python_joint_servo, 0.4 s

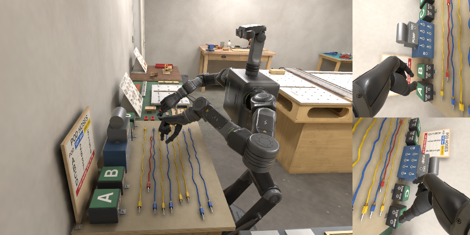R joints 40 67 -52 138 27 -61 -2, 421 -227 191, 60 -35 -72, 50 86 0, 72, tips 15 -12 123, 16 105 124, 6 44 74, -10 40 66, -22 39 60. L joints 74 68 -71 137 44 -68 16, 431 232 261, 46 35 -82, -67 73 -7, 5, tips 16 -32 123, 16 -61 124, 6 -43 73, -10 -40 65, -22 -39 59. Torso joints 386. Base. Camera 483 1093 784, -10 -90 -43, -99 9 5
right.servo_j([0.692, 1.164, -0.911, 2.413, 0.478, -1.061, -0.033])
right.gripper.move(0.072)
right.move_thumb(0.015, -0.012, 0.123)
right.move_index(0.016, 0.105, 0.124)
right.move_middle(0.006, 0.044, 0.074)
right.move_ring(-0.010, 0.040, 0.066)
right.move_little(-0.022, 0.039, 0.060)
left.servo_j([1.299, 1.189, -1.245, 2.389, 0.774, -1.194, 0.271])
left.gripper.move(0.005)
left.move_thumb(0.016, -0.032, 0.123)
left.move_index(0.016, -0.061, 0.124)
left.move_middle(0.006, -0.043, 0.073)
left.move_ring(-0.010, -0.040, 0.065)
left.move_little(-0.022, -0.039, 0.059)
torso.move(0.386)
base.move(0.000, 0.000, 0.000)

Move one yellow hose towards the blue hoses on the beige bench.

right.servo_j([0.692, 1.163, -0.911, 2.413, 0.477, -1.061, -0.033])
right.gripper.move(0.071)
right.move_index(0.016, 0.106, 0.124)
right.move_little(-0.021, 0.039, 0.059)
left.servo_j([1.101, 1.238, -1.364, 2.404, 0.446, -0.965, 0.140])
left.gripper.move(0.014)
left.move_thumb(0.015, -0.026, 0.124)
left.move_index(0.015, -0.067, 0.125)
left.move_middle(0.006, -0.043, 0.074)
left.move_ring(-0.010, -0.040, 0.066)
left.move_little(-0.021, -0.039, 0.059)
